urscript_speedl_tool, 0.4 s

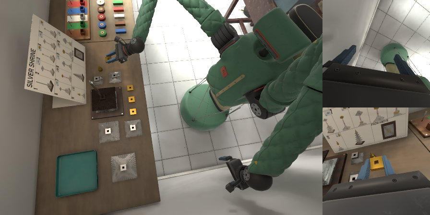R -260 799 564, -87 47 -15, -17 0 99, 35. L 393 749 -81, 0 100 0, -38 0 93, 110. Base. Camera 880, 8 95 30, 100 -9 0

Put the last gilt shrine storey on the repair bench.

speedl(in_tool([-0.119, 0.015, 0.063, 0.00, 0.00, 0.00]), a=5) # right
rq_move(252) # right
speedl(in_tool([0.000, 0.000, 0.000, 0.00, 0.00, 0.00]), a=5) # left
rq_move(0) # left
set_base([0.000, 0.000, 0.000])
